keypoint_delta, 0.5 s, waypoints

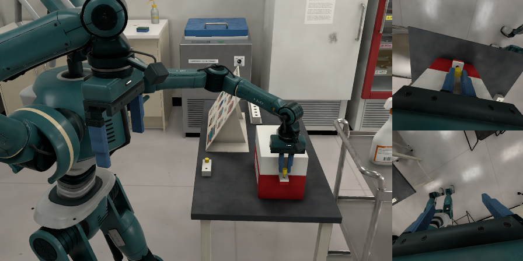R -130 309 563, 0 100 0, -31 0 -95, 110. L 288 730 1114, -1 100 1, -100 -1 7, 16. Base. Camera 880, -1 46 89, 100 2 0

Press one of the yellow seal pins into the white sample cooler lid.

R500500500 L501510500515499499483499501 B500500500
